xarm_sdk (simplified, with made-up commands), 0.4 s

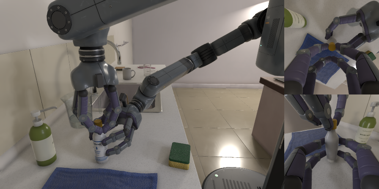R 687 451 58, 29 93 -24, 95 -30 0, 31, tips 22 -24 176, 22 26 175, -22 25 175, -22 -25 176. L 677 471 136, 0 0 -100, -75 -67 0, 15, tips 24 18 175, 22 -17 175, -22 -6 174, -22 6 174. Camera 462 858 386, 22 -91 -35, -97 -23 -1
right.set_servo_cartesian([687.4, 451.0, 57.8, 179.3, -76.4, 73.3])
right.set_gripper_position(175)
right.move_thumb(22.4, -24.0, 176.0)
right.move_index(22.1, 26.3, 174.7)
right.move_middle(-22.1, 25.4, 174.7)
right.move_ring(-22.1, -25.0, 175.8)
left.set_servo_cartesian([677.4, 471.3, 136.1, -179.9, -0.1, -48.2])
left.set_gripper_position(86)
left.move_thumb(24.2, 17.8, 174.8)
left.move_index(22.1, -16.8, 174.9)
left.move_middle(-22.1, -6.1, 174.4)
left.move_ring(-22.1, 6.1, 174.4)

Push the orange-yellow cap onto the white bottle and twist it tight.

right.set_servo_cartesian([686.1, 451.0, 57.9, 179.8, -76.3, 73.5])
right.set_gripper_position(193)
right.move_thumb(22.5, -26.5, 176.1)
right.move_index(22.1, 28.6, 174.8)
right.move_middle(-22.1, 27.9, 174.8)
right.move_ring(-22.1, -27.5, 176.1)
left.set_servo_cartesian([677.6, 471.6, 135.7, -179.9, 0.1, -48.6])
left.set_gripper_position(103)
left.move_thumb(24.2, 20.4, 175.1)
left.move_index(22.1, -18.9, 175.1)
left.move_middle(-22.1, -8.5, 174.7)
left.move_ring(-22.1, 8.5, 174.7)
